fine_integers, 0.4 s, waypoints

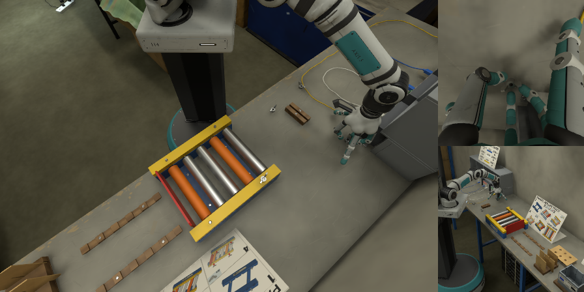R 362 662 24, 6 5 -100, 7 100 5, 32, tips 0 -24 146, 109 -35 133, 14 19 147, -14 20 146, -112 -36 130. Camera 759 256 721, -43 -10 -90, -9 99 -7
36163,66180,2366,1058,30829,809,3169,0,-2375,14646,10866,-3509,13304,1392,1911,14681,-1407,1960,14649,-11225,-3647,12976

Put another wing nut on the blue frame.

36144,66155,1488,1060,30820,836,1015,0,-1213,14633,11242,-3648,12919,608,859,14697,-729,961,14661,-11335,-3683,12902
